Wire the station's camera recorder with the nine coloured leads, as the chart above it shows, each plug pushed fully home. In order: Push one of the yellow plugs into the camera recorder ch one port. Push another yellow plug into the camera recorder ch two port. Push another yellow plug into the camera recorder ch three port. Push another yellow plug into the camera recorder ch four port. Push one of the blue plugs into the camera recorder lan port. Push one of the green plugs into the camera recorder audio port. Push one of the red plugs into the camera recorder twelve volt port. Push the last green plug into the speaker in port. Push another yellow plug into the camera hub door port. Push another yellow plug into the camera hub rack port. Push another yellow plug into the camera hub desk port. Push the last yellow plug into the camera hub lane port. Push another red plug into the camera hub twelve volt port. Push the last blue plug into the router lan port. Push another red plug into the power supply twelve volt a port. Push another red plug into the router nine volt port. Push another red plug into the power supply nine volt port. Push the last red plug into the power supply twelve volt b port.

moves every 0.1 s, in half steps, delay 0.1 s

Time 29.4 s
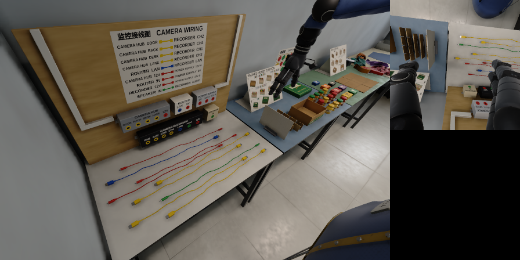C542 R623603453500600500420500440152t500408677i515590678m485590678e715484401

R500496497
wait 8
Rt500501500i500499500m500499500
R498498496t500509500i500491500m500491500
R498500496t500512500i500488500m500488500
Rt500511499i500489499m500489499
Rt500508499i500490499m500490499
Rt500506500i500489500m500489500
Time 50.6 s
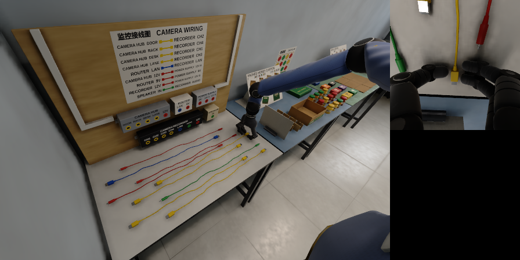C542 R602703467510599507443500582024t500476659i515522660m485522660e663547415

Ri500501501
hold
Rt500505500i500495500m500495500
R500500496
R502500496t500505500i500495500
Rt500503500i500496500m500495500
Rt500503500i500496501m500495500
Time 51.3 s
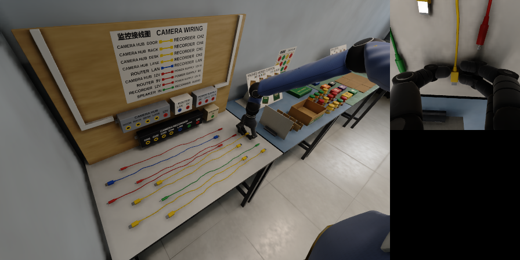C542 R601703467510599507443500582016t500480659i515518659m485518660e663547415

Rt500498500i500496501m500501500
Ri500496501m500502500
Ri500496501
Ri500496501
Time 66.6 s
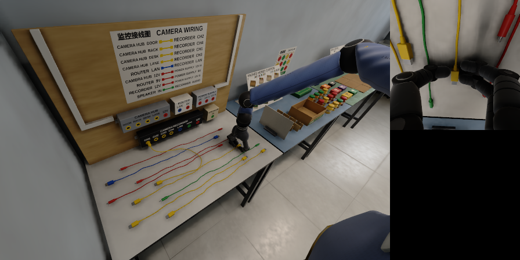C542 R582703439510599507440500580016t500480659i515519660m485518660e656549417

Rt500503500i500495500m500495500
Rt500498500i500495501m500500499
Ri500495500m500501499
Ri500495500
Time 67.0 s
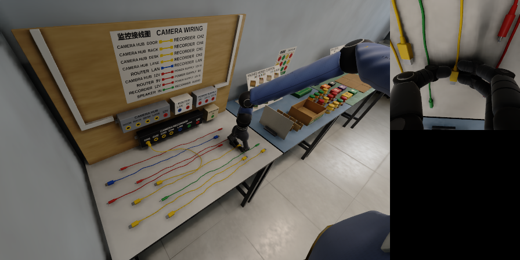C542 R582703439510599507440500580011t500481659i515514660m485516661e656549417

Ri500495500
Ri500495500
Rt500502499i500501500
Rt500509496i500496497m500494498
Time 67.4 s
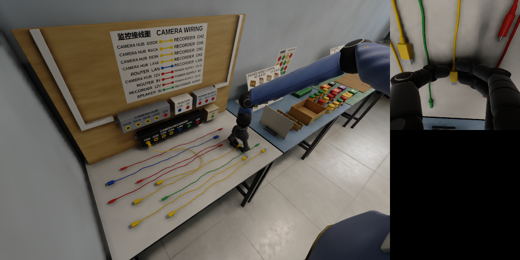C542 R582703439510599507440500580011t500479659i515508660m485517660e656549417

Rt500516492i500490494m500488495
Rt500520488i500485491m500484491
Rt500519489m500485492
Ri500485491m500485492
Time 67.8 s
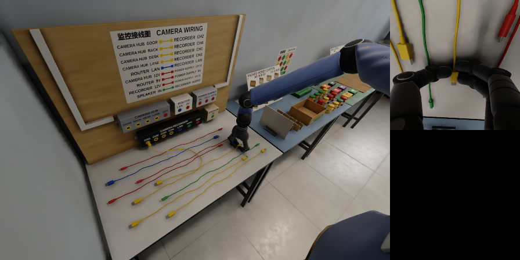C542 R582703439510599507440500580007t500483658i515508659m485515659e656549417

R499488497
R499476497t500519488i500484491
R501452498m500484492
R501436498
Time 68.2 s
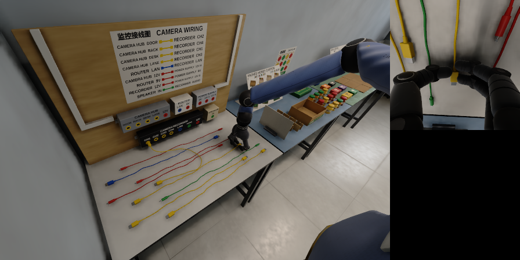C542 R582700439510599507440500580006t500483658i515508659m485515659e657548416

R501452498
R499480497
hold
R499498497
